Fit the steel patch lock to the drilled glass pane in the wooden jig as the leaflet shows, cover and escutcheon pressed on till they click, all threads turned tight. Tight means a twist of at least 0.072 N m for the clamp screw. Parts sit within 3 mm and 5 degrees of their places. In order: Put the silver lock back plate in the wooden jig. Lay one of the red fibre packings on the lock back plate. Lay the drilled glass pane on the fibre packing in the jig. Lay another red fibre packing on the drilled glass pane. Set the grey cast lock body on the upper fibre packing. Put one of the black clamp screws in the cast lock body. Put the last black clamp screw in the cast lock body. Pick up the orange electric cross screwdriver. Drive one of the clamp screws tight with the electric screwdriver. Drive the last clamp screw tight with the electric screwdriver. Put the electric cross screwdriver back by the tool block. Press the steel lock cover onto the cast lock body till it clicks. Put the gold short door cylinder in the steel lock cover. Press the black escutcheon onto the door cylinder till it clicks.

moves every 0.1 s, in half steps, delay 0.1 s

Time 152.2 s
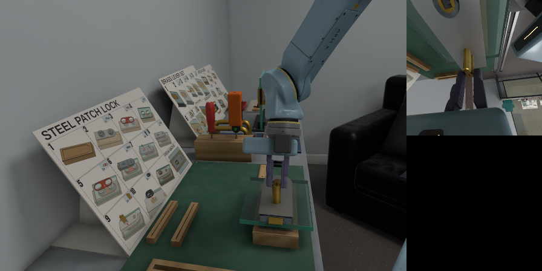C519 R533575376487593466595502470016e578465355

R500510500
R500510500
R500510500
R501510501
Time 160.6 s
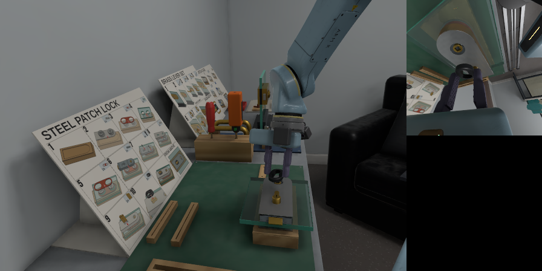C519 R537576386485594471587498451028e578466358

R495502470496480504500
R498502483497490503500
R498502491499494501500
hold
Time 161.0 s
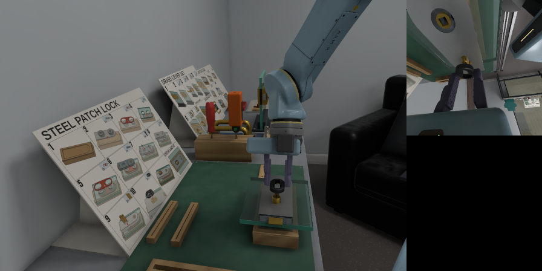C519 R536576378488593465595500468028e578465357

R499500499
hold
hold
hold
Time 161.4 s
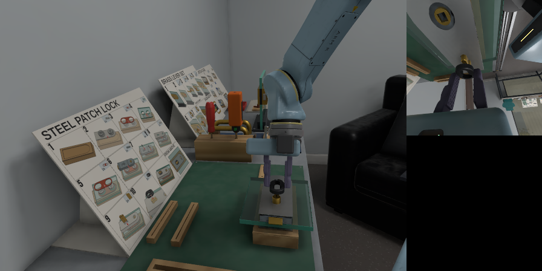C519 R535576377489593465595500469028e578466357

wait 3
R499502499
R499504499
R500506500
R500508500499500501500
R499510499
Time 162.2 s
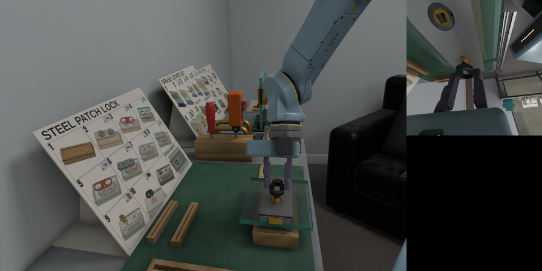C519 R535578377488593464595500469028e577466358

R500510500
R500510500
R500510500
R500510500
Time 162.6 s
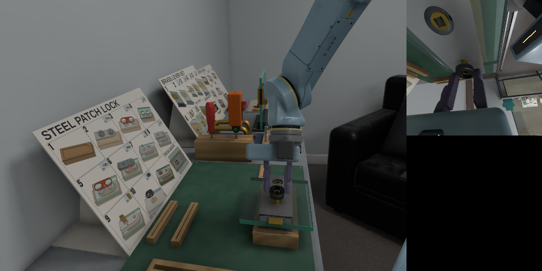C519 R535580377488593464595500469028e575467359

R500510500
R500508500
R500508500
hold
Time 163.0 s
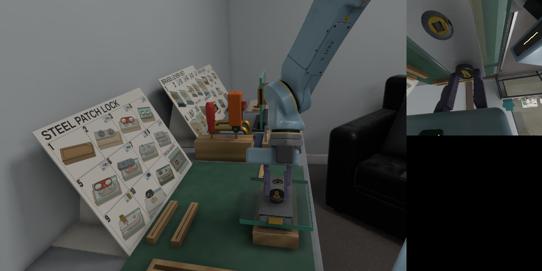C519 R535582377488593464595500469028e574468359

hold
hold
R500506500
R500510500
R500512500
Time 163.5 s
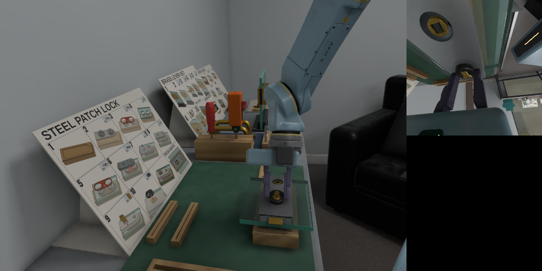C519 R535582377488593464595501469028e574468360

R500514500
hold
R501512501500500497500
hold
hold
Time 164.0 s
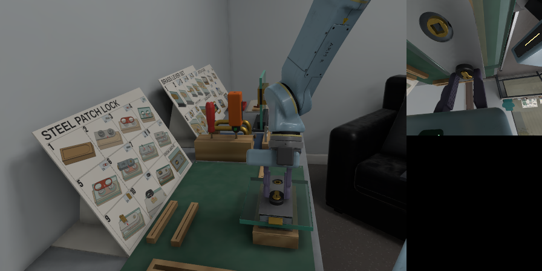C519 R535582377487592464595501470028e573468360

R501508501
R501504501
R501500501
R501496501
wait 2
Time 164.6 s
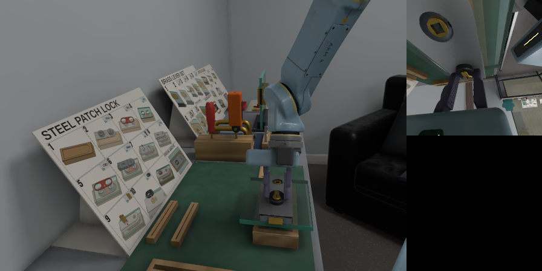C519 R535582377488593464595501470028e574468360

R500500500500500500500
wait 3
R500500500500500500510
hold
hold
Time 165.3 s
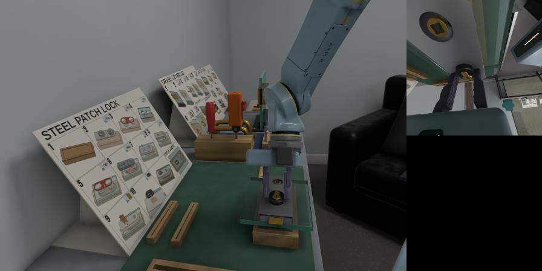C519 R535582377488593464595501470034e574468360

R500500500
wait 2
R500498500
R503492500
R503484500
R503476500
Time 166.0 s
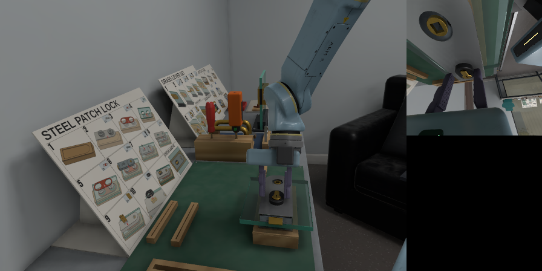C519 R535582377488593464595501470039e574468359

R500464500
R500454500
R500448500
R500446500501500499500
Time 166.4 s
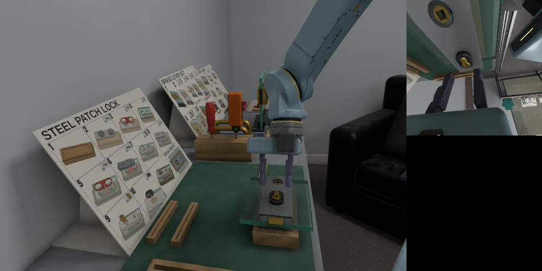C519 R536574377488593464595501470039e581465357

R501446499507502502500
R503448500515504508500
R505448503528508513500
R507450505535512515500
